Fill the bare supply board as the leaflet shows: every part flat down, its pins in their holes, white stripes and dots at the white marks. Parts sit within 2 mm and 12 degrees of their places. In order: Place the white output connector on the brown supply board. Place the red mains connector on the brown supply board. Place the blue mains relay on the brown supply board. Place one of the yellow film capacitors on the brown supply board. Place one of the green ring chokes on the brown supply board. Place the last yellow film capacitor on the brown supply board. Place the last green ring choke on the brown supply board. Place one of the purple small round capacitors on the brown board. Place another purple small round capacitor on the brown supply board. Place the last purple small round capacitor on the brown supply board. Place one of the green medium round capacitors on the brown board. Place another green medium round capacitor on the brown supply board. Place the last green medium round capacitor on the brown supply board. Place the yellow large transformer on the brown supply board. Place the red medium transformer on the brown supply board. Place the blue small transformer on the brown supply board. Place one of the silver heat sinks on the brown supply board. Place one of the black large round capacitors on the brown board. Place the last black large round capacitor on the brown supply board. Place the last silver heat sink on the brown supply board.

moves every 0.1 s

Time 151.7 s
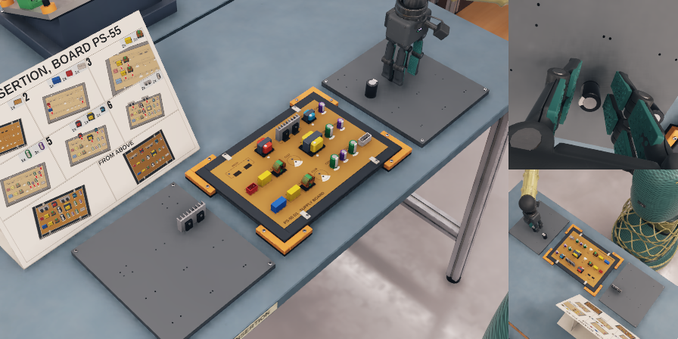C546 R580763575501600500429500429039e697709548

hold
R499500499500500500462
hold
hold
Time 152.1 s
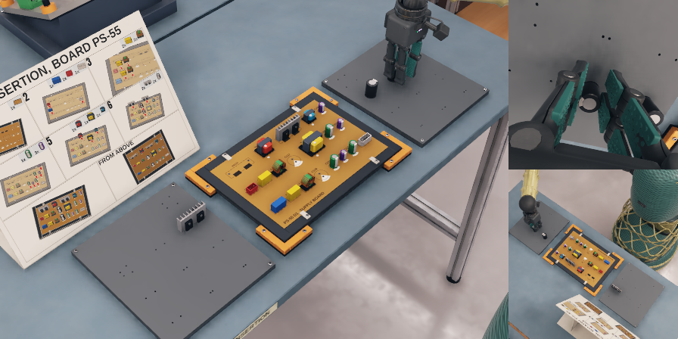C546 R580764575501600500429500429024e697709548

R500499500
hold
hold
hold
R500493499e501502500
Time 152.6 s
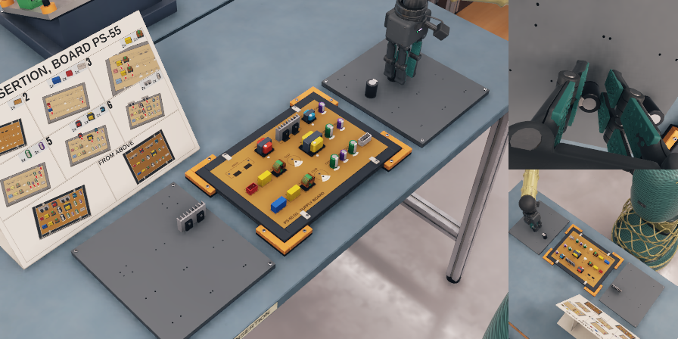C546 R580763575501600500429500429024e697709548

R499486498
R496473493500504500500
R490463485500509500500
R483473474500514500500e488485499
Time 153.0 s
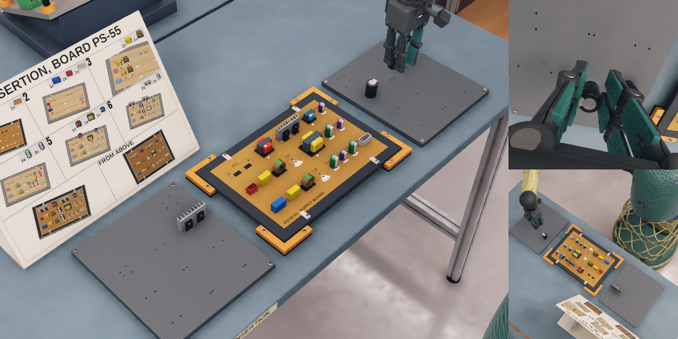C546 R577751571500600500423500436024e695705548

R477491466500520500500e484489501
R473501460500525500500e480490502
R470500455499527500500
R469499453499527500500
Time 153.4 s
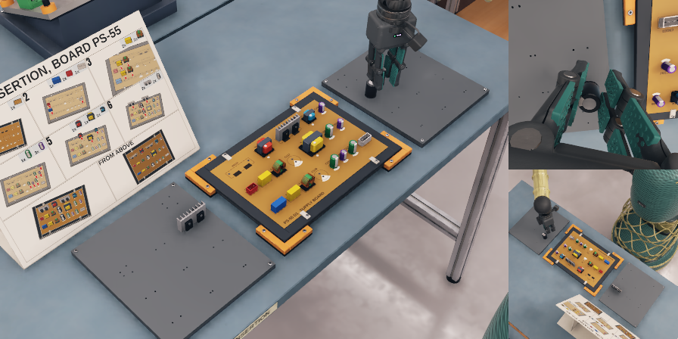C546 R565751553501600500405500470024e687699548

R468499453500528500500e471483499
R469500453500529500500e469483498
R469501453499528501500e468483497
R469500453499528501500e466481495
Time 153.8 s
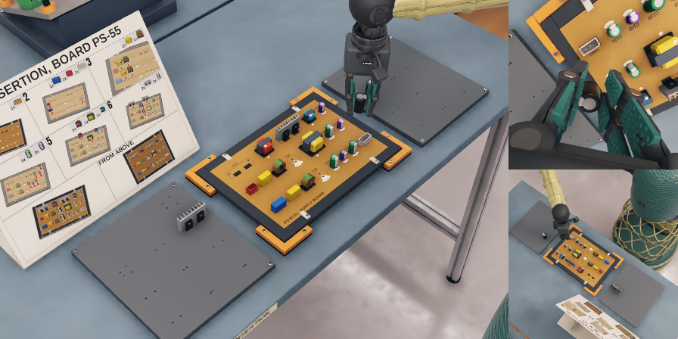C546 R552751532500600500401500513024e673691547

R469499453500528500500e464479493
R468500453500528500500e462479491
R469500454500528501500e462480490
R472500458499526501500e465481489
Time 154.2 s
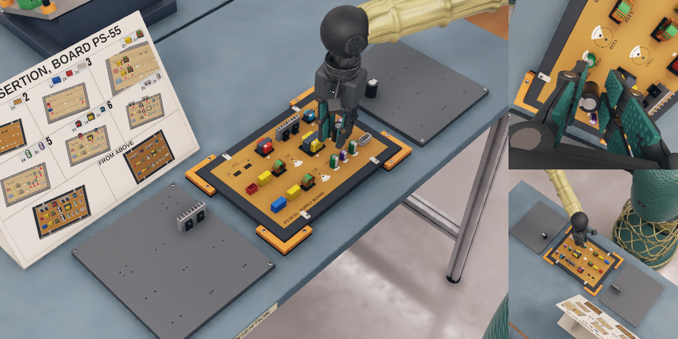C546 R539751512501600501415500553024e656681543

R476501463499522501500e469483488
R482512472500516500500e474492492
R488521482500511500500e480500497
R494518492499506501500
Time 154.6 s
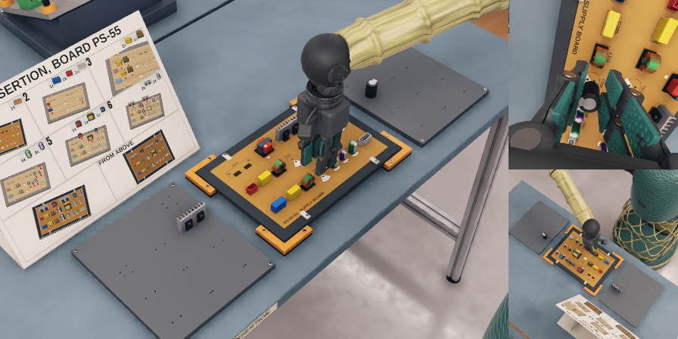C546 R532757501501600500429500571024e644677539

R498509498
R500504500
R500503500
hold
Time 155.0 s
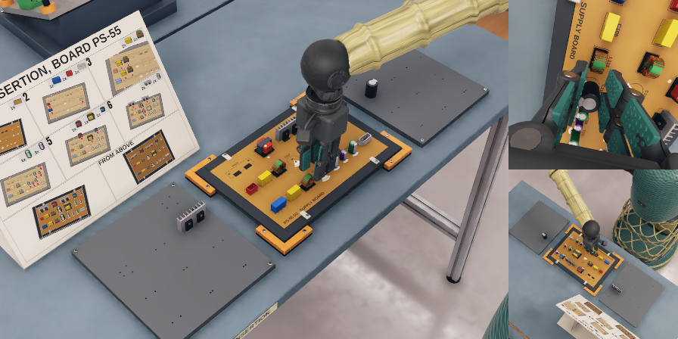C546 R531759501500600500430500571024e643678540

hold
hold
R500501500
R500503499500499500500
R500504499
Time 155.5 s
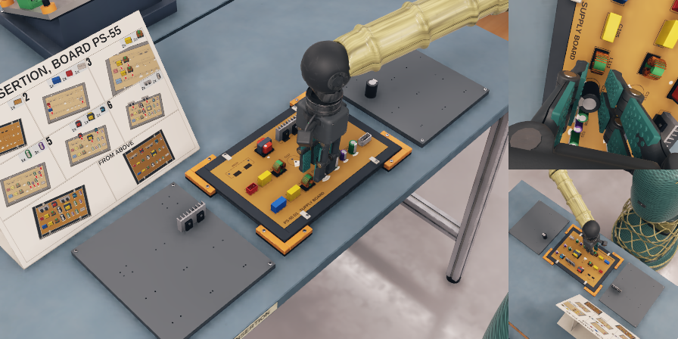C546 R532760501500600500429500570024e643678540

R500503500
hold
hold
R500500500
R500501499
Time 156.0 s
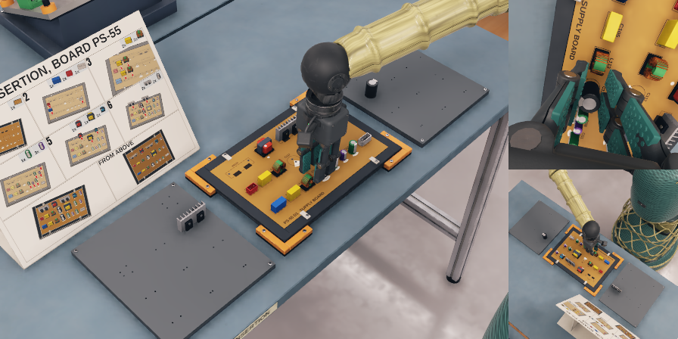C546 R532761501500600500429500570024e643679540

R500503499
R500504500
R500503500
hold
hold
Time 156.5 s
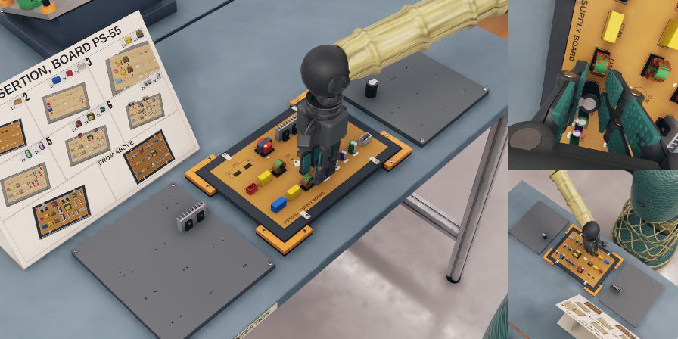C546 R532762501500600500429500570024e642679540

R500501500500500500510
R500501500500500500509
hold
hold
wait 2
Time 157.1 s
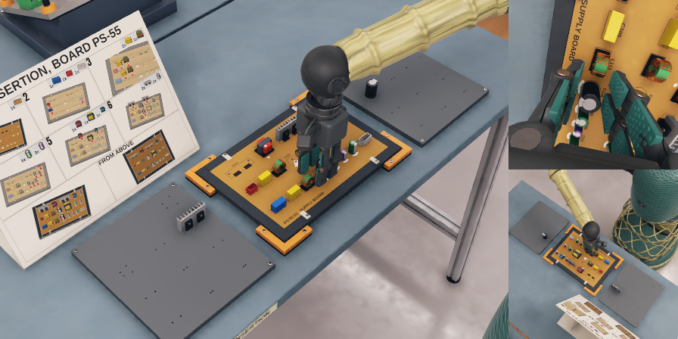C546 R532762501500600500429500570033e642679540

R500496499
R500491499
R500484500e502496498
R500480501500499500500e504495498
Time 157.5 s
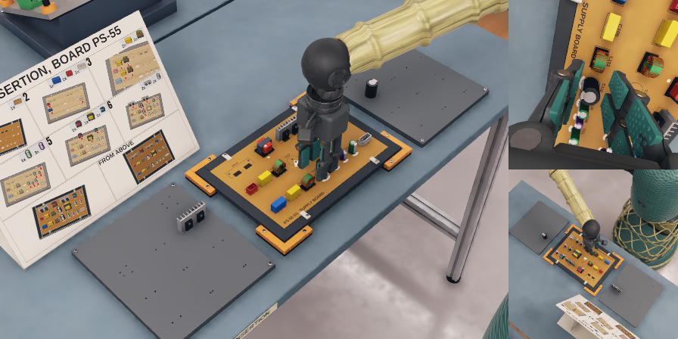C546 R532757501500600500429500570033e643678539

R504480506500495500500e508497500
R508482512500490500500e513502503
R513488523500484500500e520508507
R518494532500477500503e525515510
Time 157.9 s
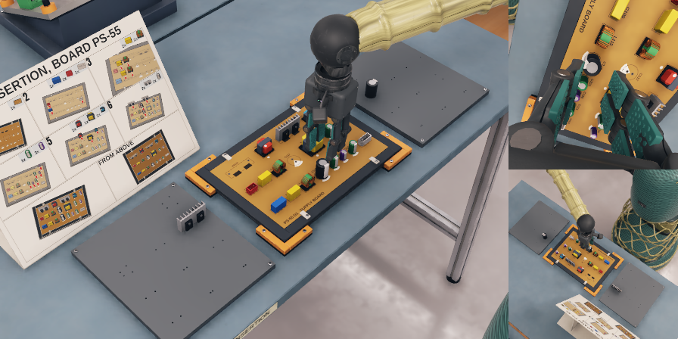C546 R536750509500600500416500555033e650678541

R522497538500472499500e530519512
R525498542501469499500e532521511
R525498544501468500500e533521510
R525499544500467500503e532521509
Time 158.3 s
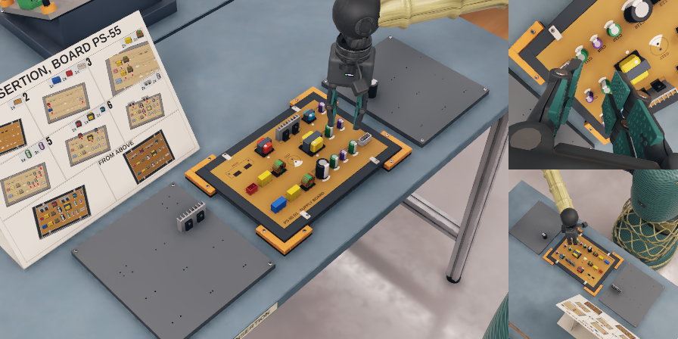C546 R545750525500600500401500517036e664688546

R525500544500467500500e530520507
R525503543501468499500e528520506
R526504544501467499500
R525504543500468500500
